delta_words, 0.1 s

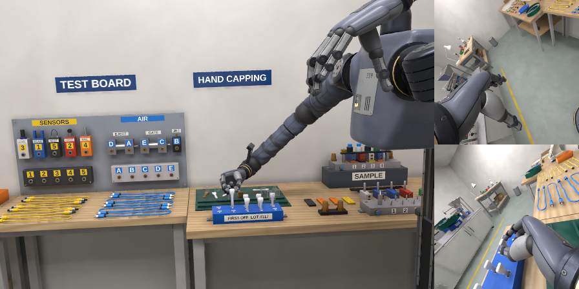R 40 409 1407, 3 35 -94, -100 -4 -5, 6, tips 15 32 124, 16 61 126, 7 45 66, -10 41 59, -21 40 53. L 213 20 635, 0 100 0, 100 0 2, 96, tips 15 12 123, 21 -106 124, 4 -106 125, -13 -107 122, -28 -104 102. Base. Camera 505, -1 17 99, 100 4 0

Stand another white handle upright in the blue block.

R down 6 close 6t500507498i501493498m500500500r500500500l501499500 L right 0 B500500500
